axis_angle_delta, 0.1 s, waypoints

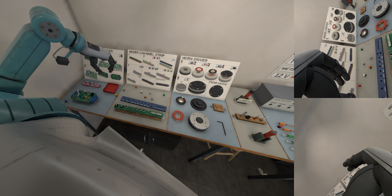R 436 -304 448, 0 99 10, 100 0 3, 96, tips 15 -12 123, 21 106 124, 4 106 125. L 310 436 370, 10 25 -96, -87 49 3, 26, tips 15 -26 124, 23 -67 126, 6 -67 125. Base. Head 35 50. Camera 94 40 642, 53 37 -76, 57 -82 0

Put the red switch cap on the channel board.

right position: 0.2 0.4 0.0; rotation: -0.84 0.50 0.20 0.2
left position: 0.1 0.4 -0.2; rotation: -0.80 0.60 0.00 0.3; gripper: 2.7; thumb: 0.0 0.0 0.0; index: 0.0 0.0 0.0; middle: 0.0 0.0 0.0
base: 0.2 0.2 0.0
head: 0.8 0.1
